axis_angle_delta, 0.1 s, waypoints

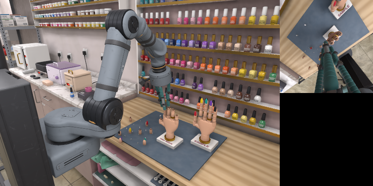R 530 -93 210, 24 -1 -97, 0 -100 1, 21. Base. Camera -187 -622 620, 67 65 -36, 69 -72 -2

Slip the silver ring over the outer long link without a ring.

position: 0.2 0.0 -0.3; rotation: -0.01 1.00 0.02 8.9; gripper: 1.3
base: 0.0 0.0 0.0
